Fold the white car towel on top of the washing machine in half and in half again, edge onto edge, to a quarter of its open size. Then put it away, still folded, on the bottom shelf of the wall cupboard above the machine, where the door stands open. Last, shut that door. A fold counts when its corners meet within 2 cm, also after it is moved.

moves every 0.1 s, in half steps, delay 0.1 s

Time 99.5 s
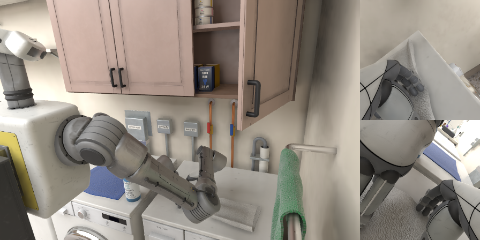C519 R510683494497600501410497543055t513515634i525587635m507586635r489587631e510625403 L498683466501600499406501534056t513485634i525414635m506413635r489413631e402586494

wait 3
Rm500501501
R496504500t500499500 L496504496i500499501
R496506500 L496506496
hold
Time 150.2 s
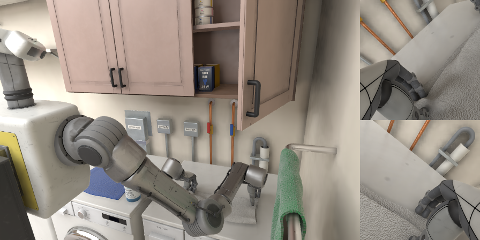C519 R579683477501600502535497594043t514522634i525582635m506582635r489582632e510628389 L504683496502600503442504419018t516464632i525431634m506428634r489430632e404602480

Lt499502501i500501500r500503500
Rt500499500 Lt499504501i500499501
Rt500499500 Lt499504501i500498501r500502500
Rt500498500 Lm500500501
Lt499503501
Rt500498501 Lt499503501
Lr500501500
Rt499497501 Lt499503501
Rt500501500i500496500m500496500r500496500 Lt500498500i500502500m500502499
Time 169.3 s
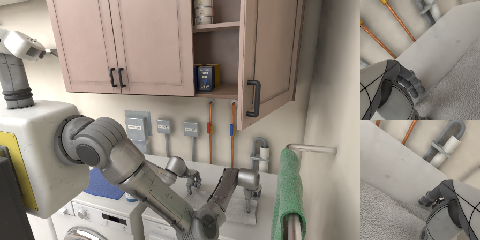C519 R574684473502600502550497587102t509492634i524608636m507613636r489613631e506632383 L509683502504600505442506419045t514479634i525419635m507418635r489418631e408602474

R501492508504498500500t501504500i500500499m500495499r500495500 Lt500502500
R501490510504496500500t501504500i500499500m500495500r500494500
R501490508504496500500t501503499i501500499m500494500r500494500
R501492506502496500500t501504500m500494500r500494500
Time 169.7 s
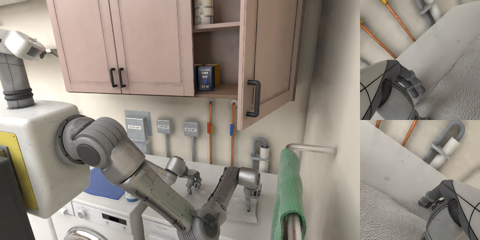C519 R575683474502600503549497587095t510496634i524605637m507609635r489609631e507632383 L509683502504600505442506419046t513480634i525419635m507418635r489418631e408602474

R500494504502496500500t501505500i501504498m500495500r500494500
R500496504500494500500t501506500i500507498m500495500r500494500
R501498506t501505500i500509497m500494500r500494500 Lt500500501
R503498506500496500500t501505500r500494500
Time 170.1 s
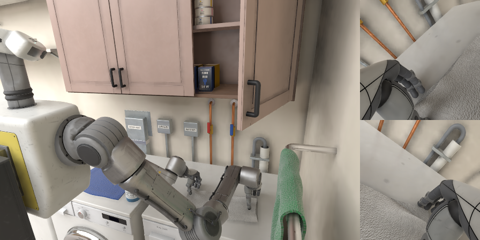C519 R575682475501600504546496589086t510501634i525603637m507603635r489601631e508630384 L509683502504600505442506419046t513480634i525419635m507418635r489418631e408602474

R503498506502496500500t501506500m500495500r500494500
R502496504502494498500m500495500r500494500
R502496504t501505500m500495500r500494500 Lt500500499
R502498504500496500500t501505500m500495500r500494500
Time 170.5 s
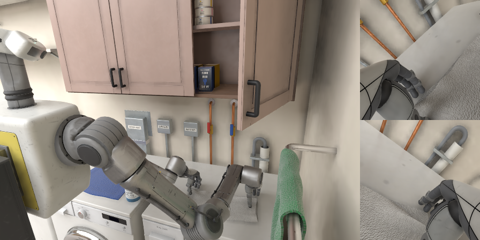C519 R576682477502600504543495590078t512507634i524607636m507596635r489594631e509629385 L509683502504600505442506419045t514480635i525419635m507418635r489418631e408602474

R503500506500496500500t501505500m500495500r500495500
R502500504500494500500t501505500m500495500r500495500
R500500504502494500500t501505500m500495500r500495500
R498500498m500495500r500495500
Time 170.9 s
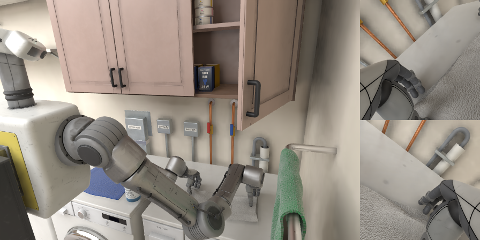C519 R577682478501600504540495592070t512512634i524607636m507590635r489587631e511628386 L509683502504600505442506419046t514480634i525419635m507418635r489418631e408602474

R495502494502500498500t501504500m500495500r500495500
R495500492m500495500r500495500
R495500492t500503500m500495500r500496500
R495500492t500503500m500495500r500496500 Lt500499501
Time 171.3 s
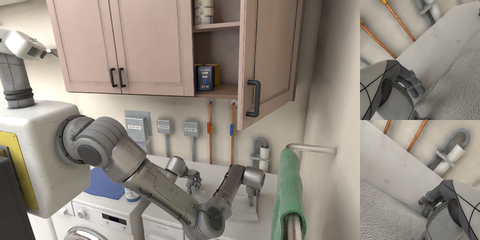C519 R577683477502600505539494592062t513517634i524607636m507584635r489581631e510628385 L509683502504600505442506419046t514480634i525419635m507418635r489418631e408602474

R495500492m500495500r500496500
R495498492t500502500m500495500r500496500
R495498492m500495500r500496500
R495500492t500502500m500495500r500496500
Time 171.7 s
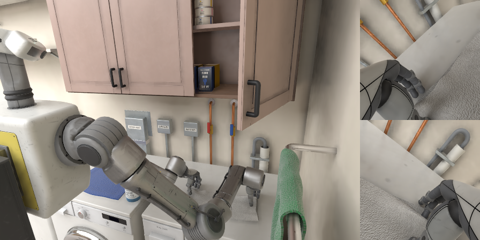C519 R577683476502600505539494592055t514521633i524607636m507578635r489576631e510629384 L509683502504600505442506419045t514480634i525419635m507418635r489418631e408602474

R497500492t500502501m500495500r500496500
R497500492m500495500r500496500
R497498492t500501501m500495500r500496500
R495500492t500502500m500495500r500496500
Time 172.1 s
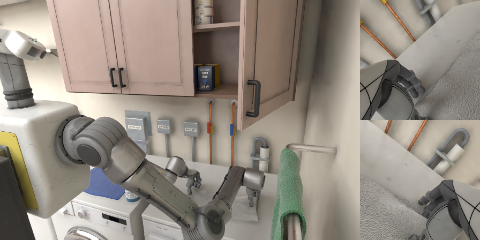C519 R577683475502600505539494592049t514525634i524607636m507572635r489571631e510629382 L509683502504600505442506419045t514480635i525419635m507418635r489418631e408602474

R495500492t500502500m500495500r500496500
R495500492t500502500m500495500r500496500 Lt500500499
R495500492t500502501m500495500r500496500
R495500492m500495500r500496500
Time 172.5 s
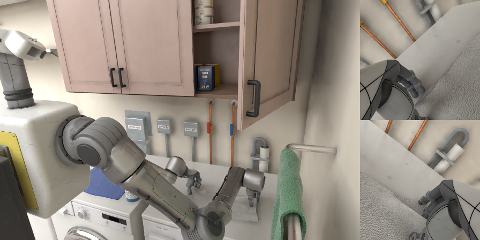C519 R576683473502600505539494592042t515528634i524607636m507566635r489566631e510629381 L509683502503600505442506419045t514480634i525419635m507418635r489418631e408602474

R497500492t500502501m500495500r500496500
R497500492t500503500m500495500r500496500 Lt500499500
R495500492t500502500m500495500r500496500
R495502492t500503500m500495500r500496500 L498500498
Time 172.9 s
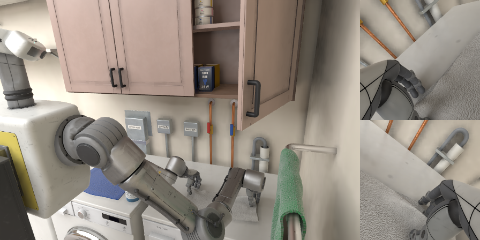C519 R576683472502600505539494592034t516533634i524607636m507560635r489561631e509629380 L509683502504600505442506419045t514480634i525419635m507418635r489418631e408602474

R495502492m500495500r500496500 Lt500499501
Rt500501501m500494500r500496500
R498500496t500501501r500495500
Rt500502500r500495500
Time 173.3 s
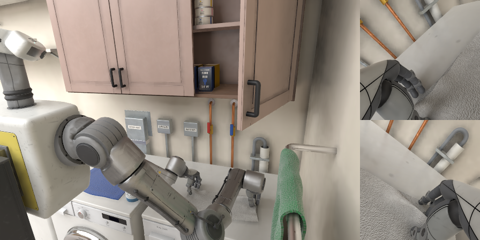C519 R576683471502600505539494592027t516538634i524607636m507555636r489557631e509630378 L509683502504600505442506419045t514480634i525419635m507418635r489418631e408602474

Rt501503500
Rt501504500
hold
Rt501505500
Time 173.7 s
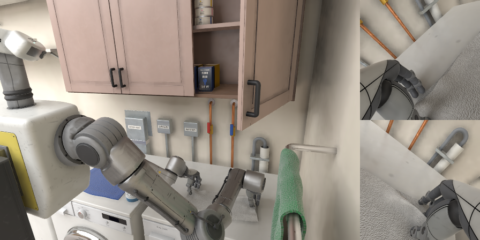C519 R576683471502600505539494592026t516539635i524607636m507554637r489552631e509630378 L509683502504600505442506419045t514480634i525419635m507418635r489418631e408602474

Rt501506498i500502500m499495497r500521501
Rt502515495i500496501m499492496r500524500
Rt503523490i500490502m499490494r500520500
Rt503524490i500489502m499489494
Rt502522491 Lt500499499
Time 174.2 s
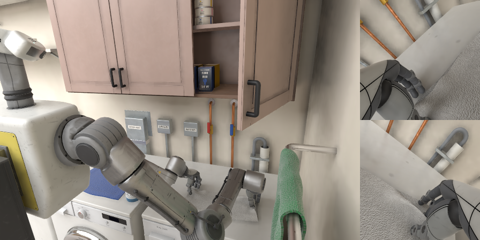C519 R576683471502600505539494592022t517541634i524604637m507555637r489573631e509629378 L509683502504600505442506419045t514480634i525419635m507418635r489418631e408602474

Rt502519492
Rt502518492m499488494
Rt501517492 Lt500499500
R496498500502500500500t501517492
R496492500514498495500t501516493
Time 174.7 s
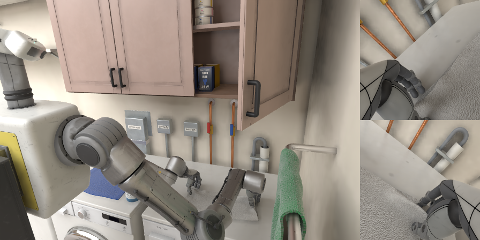C519 R576683471502600505539494592014t518546632i524597638m506556637r489575631e509630378 L509683502504600505442506419045t514480634i525419635m507418635r489418631e408602474

R496486498525496490500t501516493
R498488496535498487500t501515494
R500492496537498484500t501515494
R500498498537500484500t501514494
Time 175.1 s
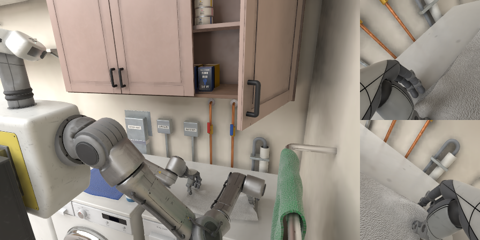C519 R576682471508598520536479591013t518548632i524597638m506557638r489575631e506632373 L509683502503600505442506419045t514480634i525419635m507418635r489418631e408602474

R500500502539500484500t501514494
R498502502539500486500t501514494
R500500502537500484500t501514494e511486471 Lt500498501
R500500500533500487500t501514494e526476475
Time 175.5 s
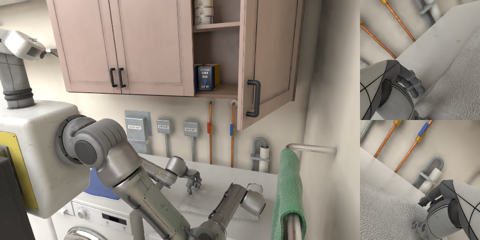C519 R576682473517588545532452581012t518549632i524597638m506557638r489575632e502634366 L509683502504600505442506419045t514480634i525419635m507418635r489418631e408602474

R500502498527500489500t501514494
R500498500518500494500t501514494e508496501
Rt501513494 Lt500499500
Rt501513494
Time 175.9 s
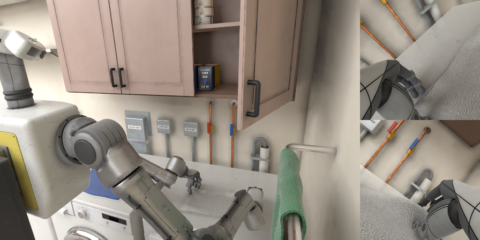C519 R577682473524576560528435571012t519549632i524597638m506557638r489575632e504632363 L509683502503600505442506419045t514479635i525419635m507418635r489418631e408602474

Rt501513494
R496496498500500500500t501513494
R496496500t499502498i500499500m500497497r500504500 Lt500499499
R496496502t495479503i500498499m501512499r500512500
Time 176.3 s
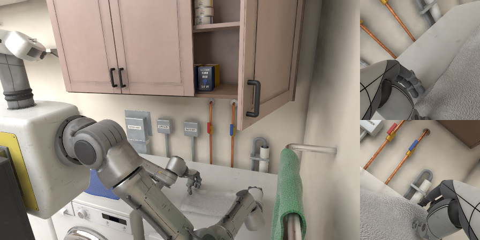C519 R577682473524576561528435570012t519549632i524597638m506557638r489575632e505632363 L509683502503600505442506419045t514479635i525419635m507418635r489418631e408602475

R498494504t493462503i501500498m500531499r500514500
R498494504t493458503i501499498m500538499r500515500
R498494504t495468499i500499498m500526498
R496500502t495470498m500510498
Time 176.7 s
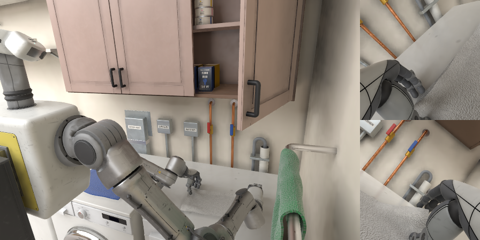C519 R578680475524575561528434570050t514526634i525595636m506590637r489591632e505631363 L509683502504600505442506418045t514479634i525419635m507418635r489418631e408602474

R496504502500500500500t495471498
R496504502t495471498
R496506502t496472498 Lt500501500
R496508502t496472497
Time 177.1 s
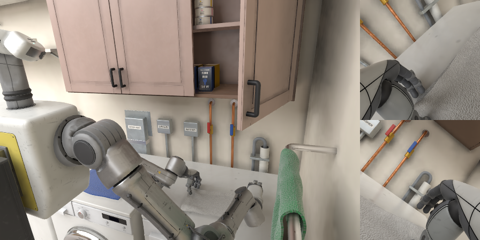C519 R578679476524575561528434570063t513515633i525594635m507594635r489594632e506630363 L509683502504600505442506419044t514479634i525419635m507418635r489418631e408602474

R496510500t496473497 Lt500501501
R496510500t496474497
R496508500t497477497
R496508502t497480497 Lt500502500
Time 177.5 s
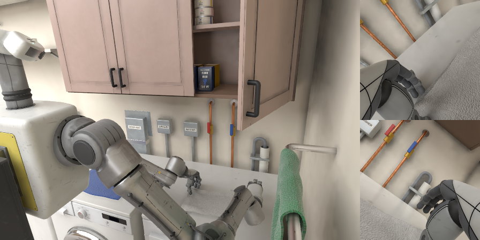C519 R578678477524575561528434570067t512511633i525594635m507594635r489594632e507630364 L509683502504600505442506419044t514478634i525419635m507418635r489418631e408602474

R496508502t498484497
R496506504t498487498
R496504504 Lt500503500
R496502504e499500510
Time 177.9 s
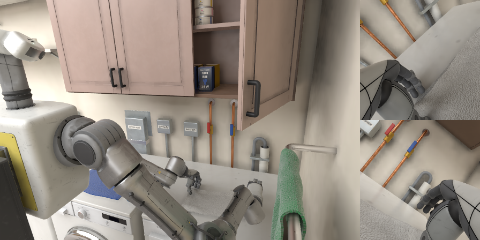C519 R578678477524576561529435570069t512509631i525594635m507594635r489594632e508629364 L509683502504600505442506419044t514479634i525419635m507418635r489418631e408602474

R497500506e499500510 Lt499503501
R497500506
R495500507
R495498507
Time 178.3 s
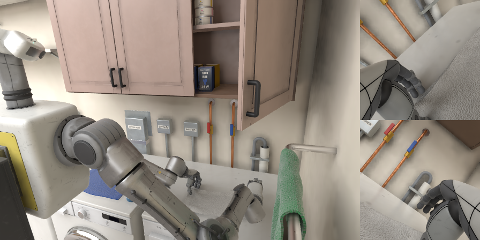C519 R579677478524576561529435570072t512506631i525594635m507594635r489594632e510627364 L509683502504600505442506419045t514479634i525419635m507418635r489418631e408602474

R495498507
R495498507
R495496507
R495496509
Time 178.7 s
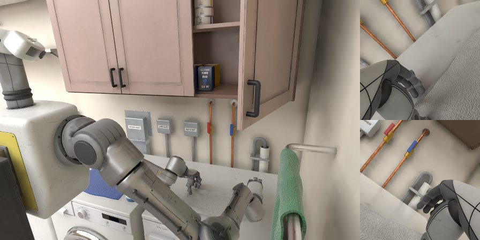C519 R579677479524576561528435570075t511503631i525594635m507594635r489594632e512626364 L509683502504600505442506419045t514479634i525419635m507418635r489418631e408602474

R495496509
R495496507
R494496505 Lt500503500
R492496505t500498500
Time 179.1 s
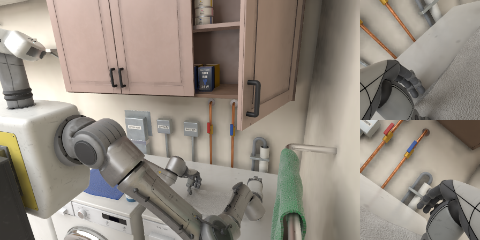C519 R579676480524576561528435570077t511500631i525594635m507594635r489594632e513625365 L509683502504600505442506419045t514479635i525419635m507418635r489418631e408602474

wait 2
Rt500499500
hold
Rt500499500
Rt500500501e479522512
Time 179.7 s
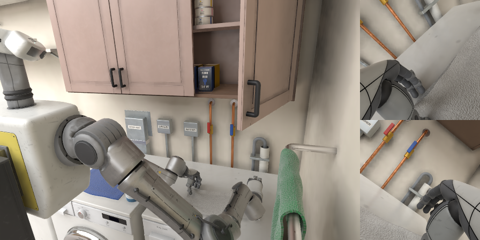C519 R579676481524576561528435570077t511501631i525594635m507594635r489594632e513625365 L509683502504600505442506419045t514480634i525419635m507418635r489418631e408602474

R494496503e462540520
Rt500501500e449550529
Re445550535 Lt500502499
Rt500501500e446544541
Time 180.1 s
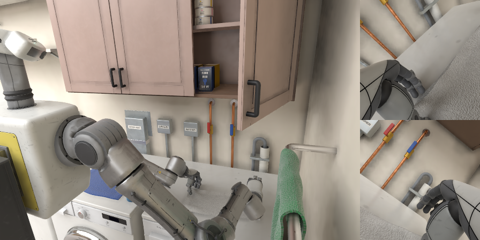C519 R579676481524576561528435570076t511502632i525594635m507594635r489594632e507631368 L509683502504600505442506419045t514480634i525419635m507418635r489418631e408602474

R496498498t500502500e463530534 Lt500502500
R496498498
Rt500501500
Rt500501501
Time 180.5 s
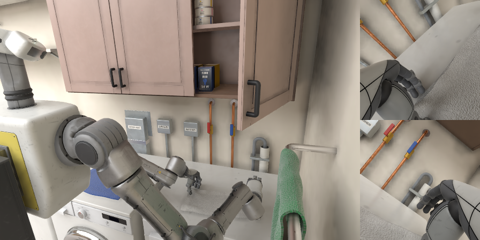C519 R579676481524576561528434570073t511504632i525594635m507594635r489594632e499637373 L509683502504600505442506419046t514480633i525419635m507418635r489418631e408602474

Rt500502501
Rt500501501i500499500m500499500r500499500 Lt499504500i500498500m500498500r500497500
R496492500494498503500t501504501i500495500m500495500r500496500 L496490496t499508500i500495500m500495500r500494500
R498486500486496505500t501506501r500495500 L496478496t499509500i500495500e502484516
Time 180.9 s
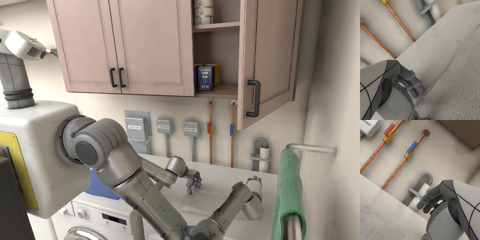C519 R579676481524576561528435570071t511506633i525593635m507594635r489594632e499637373 L509683502504600505442506419047t514481634i525418635m507418635r489417631e408602474

R500480502478494506500i500495500m500495500r500495500 L495466492502506500500r500497500e497476530
R500478504475494508500t501506501i500497500m500496500r500496500 L493460489500512500500t500502500e490474537
R504476504475494508500t500503500m500499500r500496500 L492460481500522500500t500498500e484476542
R508476501476496506500t500510500i500495500m500497500r500494500 L492466475500532500500t501497500e482476542
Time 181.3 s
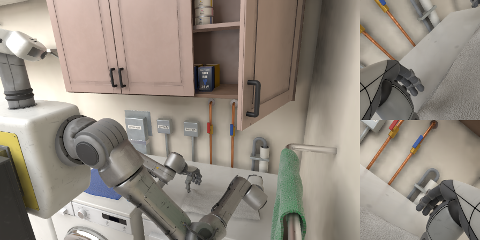C519 R579673481517585549528448580058t512513634i525587635m507587635r489588632e502635374 L509677500504600505438506422059t512488634i525414635m507414635r489413631e406598481

R510480501478496506500t500501500i500499500m500499500r500500499 L491470469500536502500
R510478501478496506500r500502500 L491472467498538502500
R510482501478496506500 L491472467498538502500
R510480503478498506500t500499500 L491474467498538500500
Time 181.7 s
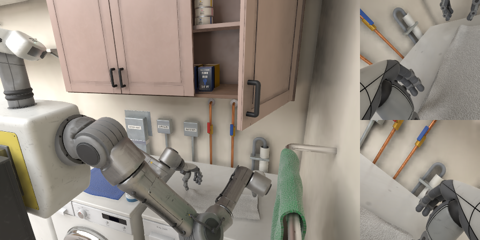C519 R581670481512593536528462588054t513515634i525586635m507586635r489587631e508630377 L508671494504600504420506440056t513486634i525414635m507414635r489413631e402593490

R508484501482498506500 L491482467498538500500
R504486502486498503500 L491490471498538502500e496474518
R502490500490498503500 L491494471500538502500e501474514
R502490500490498503500 L491496469500538502500e503476510
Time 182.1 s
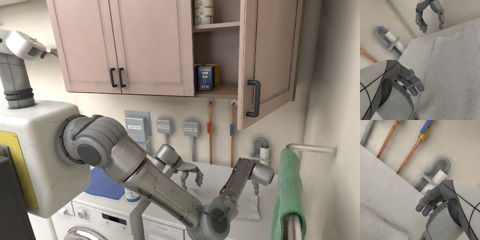C519 R583668481508597525527474593055t513515634i525586635m507586635r489587632e513626381 L506668488504600503407505464056t513486634i525414635m507414635r489413631e399588496

R504490500490498503500 L491498469498536500500e507478505
R502490502490498503500 L491498469498536500500
R502490502490498503500 L491498471498536502500
R502490500490498503500 L489498469498538502500
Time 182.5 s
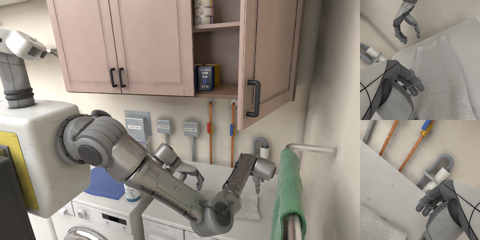C519 R584667481505598518527481594055t513515634i525586635m507586635r489587632e516623384 L505668482504600502401504489056t513486634i525414635m507414635r489413631e399583498

R504488500490498503500 L491496467500538502500
R502490500490498503500 L491496469500538502500
R502490500492498501500 L491498469498536502500e527464487
R502490500492500501500 L491498471498534500500e527466485
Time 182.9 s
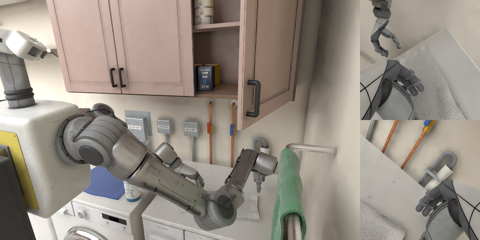C519 R585665481503599511526488596055t513515634i525586635m507586635r489587632e519619386 L504668476503600501401503516056t513486634i525414635m507414635r489413631e402576498

R502492500492500503500 L491498473500528500500e528466481
R500492500 L492496483500520502500e530464479
R498494500498498500500 L493498491500510502500e521476484
Le515486489
